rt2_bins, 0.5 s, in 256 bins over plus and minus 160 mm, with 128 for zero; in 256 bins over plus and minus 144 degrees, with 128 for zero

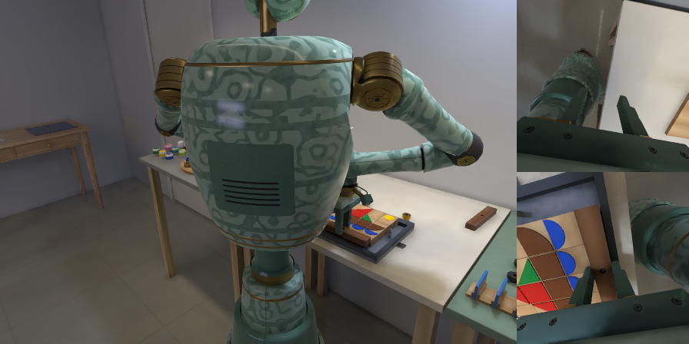R 168 -187 54, 0 0 -100, -85 52 0, 30. L 273 125 86, 1 1 -100, 81 -58 1, 49. Base. Camera -774 -186 628, 89 25 -38, 25 -97 -4

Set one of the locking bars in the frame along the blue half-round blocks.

0 127 128 128 128 128 128 152 128 128 128 128 128 128 140 128 128 128
